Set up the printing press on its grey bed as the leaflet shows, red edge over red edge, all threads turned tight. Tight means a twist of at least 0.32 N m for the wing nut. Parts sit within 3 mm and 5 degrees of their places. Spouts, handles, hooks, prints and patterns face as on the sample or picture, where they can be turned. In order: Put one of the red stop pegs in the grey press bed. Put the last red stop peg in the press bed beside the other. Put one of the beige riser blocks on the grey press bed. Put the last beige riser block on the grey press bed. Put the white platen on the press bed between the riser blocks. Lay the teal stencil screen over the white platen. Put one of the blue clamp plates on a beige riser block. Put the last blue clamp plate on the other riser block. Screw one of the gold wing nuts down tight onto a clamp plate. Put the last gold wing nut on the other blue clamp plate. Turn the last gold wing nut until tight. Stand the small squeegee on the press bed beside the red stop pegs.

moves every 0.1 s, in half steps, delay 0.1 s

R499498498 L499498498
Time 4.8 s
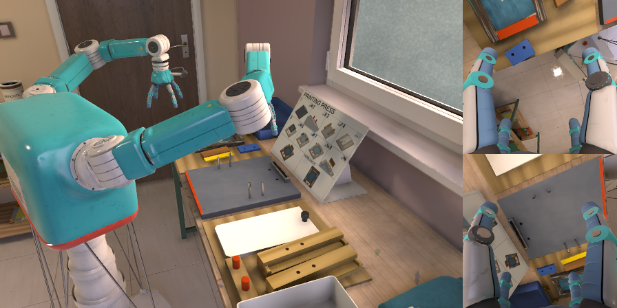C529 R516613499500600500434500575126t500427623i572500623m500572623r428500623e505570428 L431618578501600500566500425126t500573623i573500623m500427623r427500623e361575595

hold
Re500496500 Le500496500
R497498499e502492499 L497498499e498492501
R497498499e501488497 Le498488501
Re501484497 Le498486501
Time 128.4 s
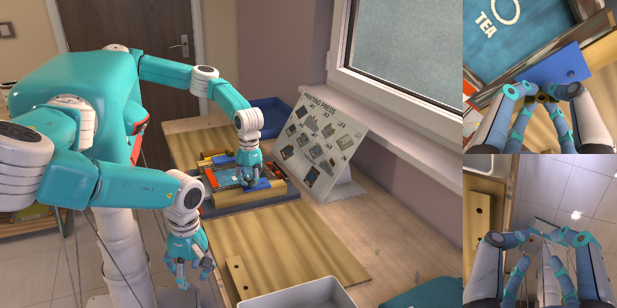C529 R472647383499600500403499524040t500473623i527500623m500527623r473500623e427553343 L509655484500600500589499545013t500515623i512500623m500488623r485500622e473590546

L501502502500592500500i488503493m498512493r515503492
L501500502500582500500i488503494m498512493r515503492
L500500500498562501500i488503494m498513493r515503492
L500500500498534501500i488503494m498513494r515503492
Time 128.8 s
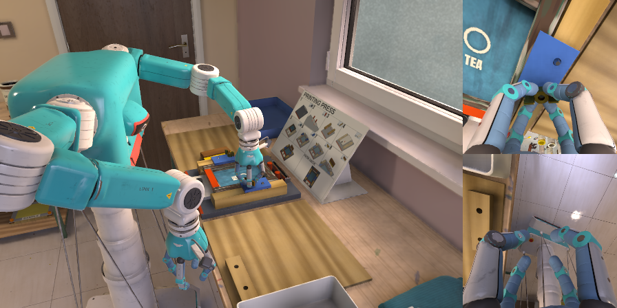C529 R472647383499600500403499524040t500473623i527500623m500527623r473500623e427553343 L509655485501600501599499489013t500514622i512500623m500488623r485500622e473589546

L498500501500514500500i488503494m498513494r515503492
Li488503494m498513493r515503492
Li488503494m498513493r515503492
Lt500492496i491502495m498510495r512502494
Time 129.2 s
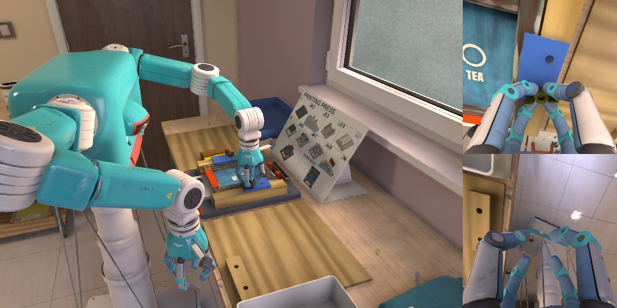C529 R472647383499600500403499524040t500473623i527500623m500527623r473500623e427553343 L509655485501600500596499474013t500514622i512500623m500488623r485500622e474589547

L498500501500502500500t500497499i497501499m499503499r504501499
L498500501500504500500t500501500i501500500m500499500r499500500
L498500501500504500500t500502500i502500500m500498500r498500500
Lt500503500i503500500m500497500r497500500
L500498500500498500500t500504500i504500500m500496500r496500500
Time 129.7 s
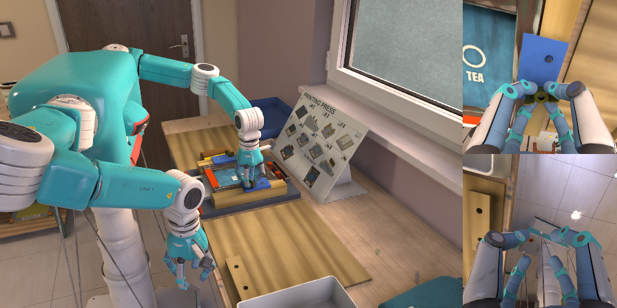C529 R472647383499600500403499524040t500473623i527500623m500527623r473500623e427554343 L509655485501600500596499472017t500516623i514500623m500486623r484500623e474589547

L497494499500496500500t500512500i514500500m500485500r488500500
L487488501502496499500t500519500i521500500m500478500r480500500
L480486504t500517500i520500500m500480500
L479490502
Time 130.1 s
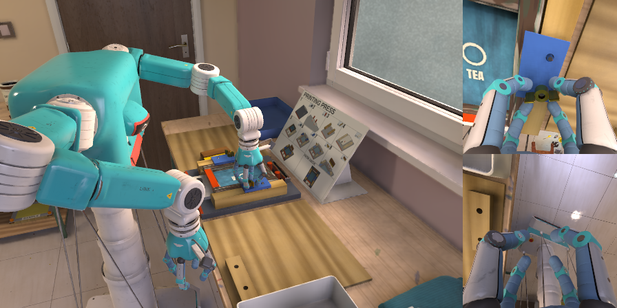C529 R472647383499600500403499524040t500473623i527500623m500527623r473500623e427554343 L508655485501600500596499474041t500529623i526500623m500474623r473500623e474588547

L480494497
L476496484
L471496475r499500500
L460496481500502500500
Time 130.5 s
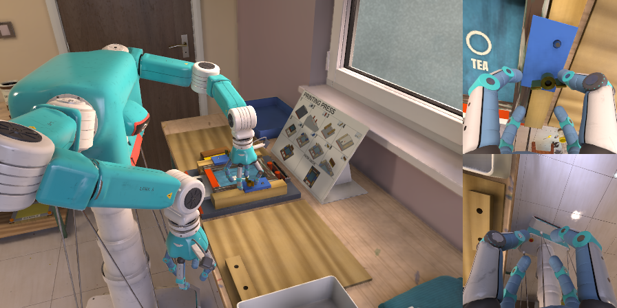C529 R472647383499600500403499524040t500473623i527500623m500527623r473500623e427553343 L504654484501600501597499474064t500539623i538500623m500462623r462500623e474588549

L455498501500504500500
L461498522t500498500
L474498536498502501500
L494498545500502500500t500496500
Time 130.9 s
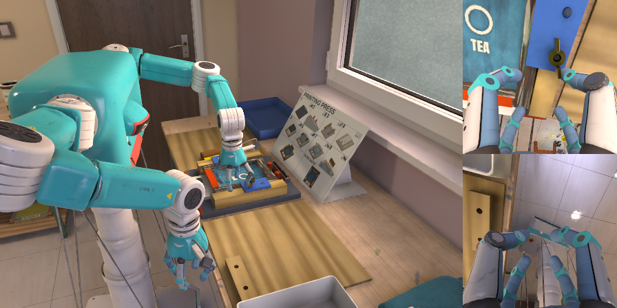C529 R472647383499600500403499524040t500473623i527500623m500527623r473500623e427553343 L496654483501600501596499472067t500541623i539500623m500461623r462500623e474588552

L511498545501502502500
L529498534501502502500t500496500
L542498518500502500500
L544498497
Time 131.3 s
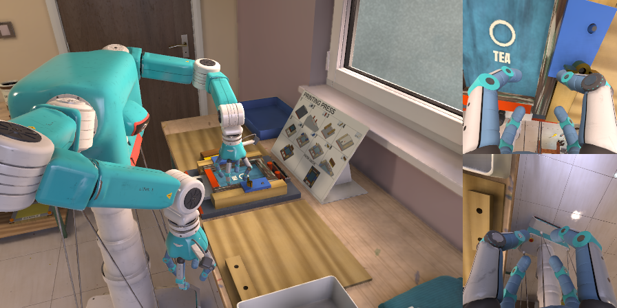C529 R472647383499600500403499524040t500473623i527500623m500527623r473500623e427553343 L498654492500600500596500471062t500536623i539500623m500461623r462500623e474588559

L539498478500502500500t500502500
L524498463500504500500t500503500
L504498455t500504500
L484498459499502498500t500504500
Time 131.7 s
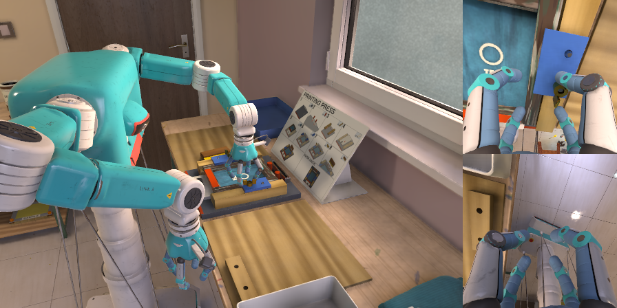C529 R472647383499600500403499524040t500473623i527500623m500527623r473500623e427553343 L506654488500600501595500469061t500535623i539500623m500461623r462500623e474588553

L470498467499502498500t500504500
L457498485500504500500t500503500
L452496504
L461498526500502500500
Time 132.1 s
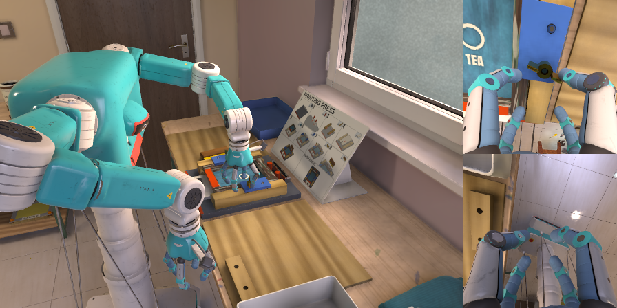C529 R472647383499600500403499524040t500473623i527500623m500527623r473500623e427553343 L500654482501600500594499467067t500541623i539500623m500461623r462500623e474588548

L474498538500502500500t500497500
L494498545500504500500t500496500
L513498544t500495500
L530500533t500495500
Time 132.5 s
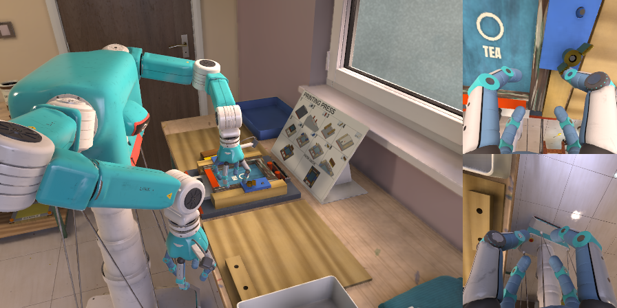C529 R472647383499600500403499524040t500473623i527500623m500527623r473500623e427553343 L495654489501600500594499465068t500542623i539500623m500461623r462500623e474588557

L542500518500502500500
L543498496t500499500
L538498476500502500500t500501500
L522498463500502500500t500502500
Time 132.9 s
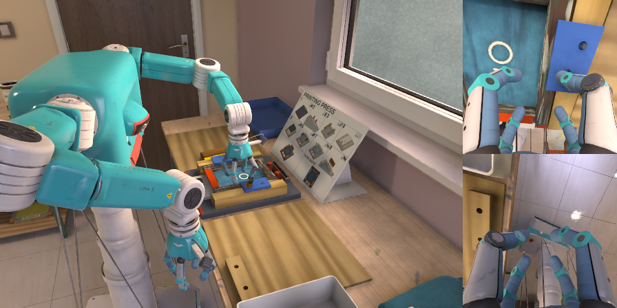C529 R472647383499600500403499524040t500473623i527500623m500527623r473500623e427553343 L503654493501600500593499463061t500535623i539500623m500461623r462500623e474587558

L504498455500502500500t500504500
L484496459500504500500
L468496468t500504500
L458498487
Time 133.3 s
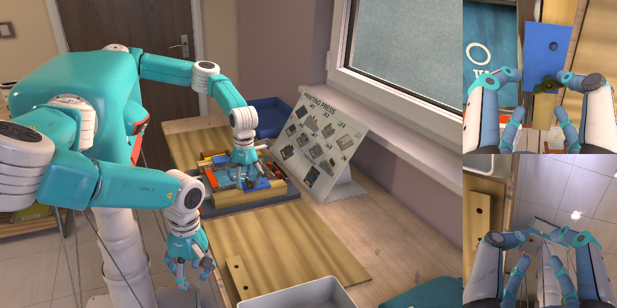C529 R472647383499600500403499524040t500473623i527500623m500527623r473500623e427553343 L505654485500600500592500462063t500538623i539500623m500461623r462500623e474588549

L454498503500504500500t500501500
L462498524
L473498541500502500500t500498500
L494498545500502500500t500496500
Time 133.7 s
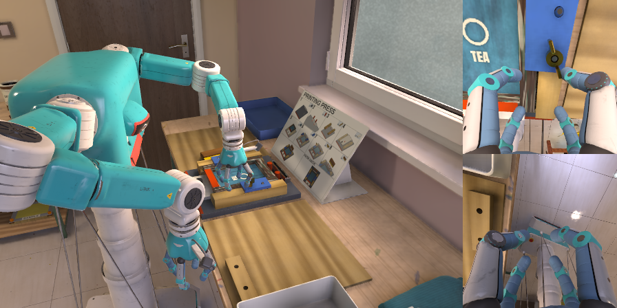C529 R472647383499600500403499524040t500473623i527500623m500527623r473500623e427553343 L496654485501600500592499460068t500542623i539500623m500461623r462500623e474588553

L513498544500502500500
L532498532500502500500t500495500
L543498517500502500500
L543498496502502499500
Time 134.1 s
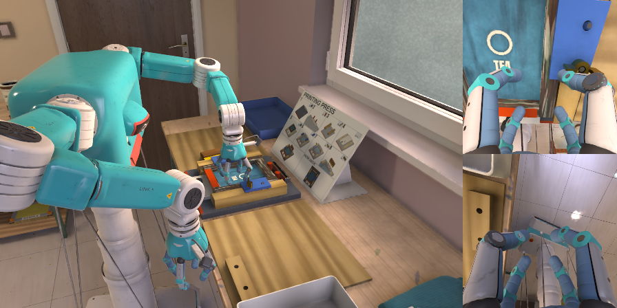C529 R472647383499600500403499524040t500473623i527500623m500527623r473500623e427553343 L498654493501600500591499458063t500538623i539500623m500461623r462500623e474587561

L535498475500502500500t500501500
L521498461500502500500t500502500
L504498455500502500500t500503500
L483498457500504500500t500504500
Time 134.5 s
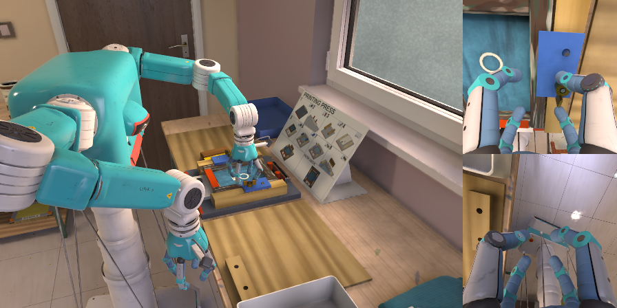C529 R472647383499600500403499524040t500473623i527500623m500527623r473500623e427553343 L506654490501600500590500457061t500535623i539500623m500461623r462500623e474587553

L468498468t500504500
L456498487t500503500
L453498506500504500500
L463498526
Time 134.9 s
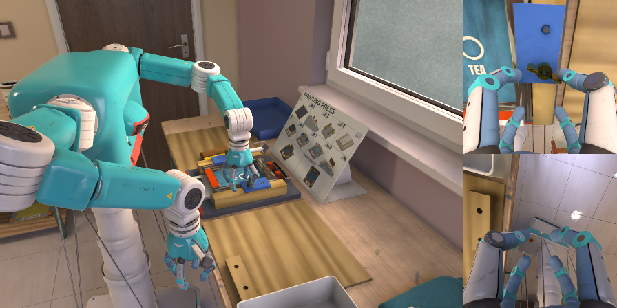C529 R472647383499600500403499524040t500473623i527500623m500527623r473500623e427553343 L500654483501600500589500455066t500541623i539500623m500461623r462500623e474587549

L477498539500502500500t500498500
L497498546500502500500t500497500
L515498543500502500500t500496500
L532498532500502500500t500495500
